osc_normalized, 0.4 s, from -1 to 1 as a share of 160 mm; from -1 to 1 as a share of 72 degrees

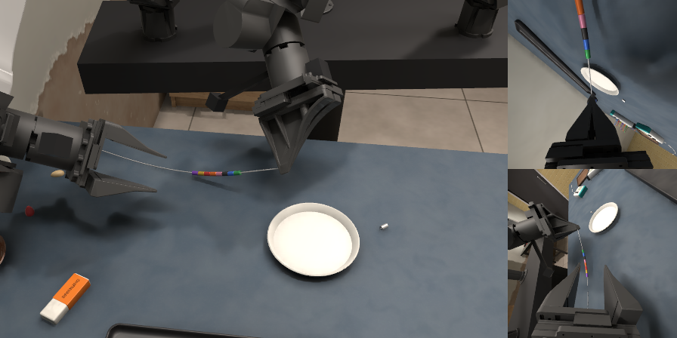R 464 -265 86, -12 87 -48, 65 -30 -70, 42. L 442 -97 72, 81 20 -54, -55 56 -62, 0. Camera 913 -154 525, -72 3 -70, 3 100 1

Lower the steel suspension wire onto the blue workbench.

[0.000, 0.000, 0.000, 0.000, 0.000, 0.000, -0.11, 0.000, 0.000, 0.000, 0.000, 0.000, 0.000, 1.00]
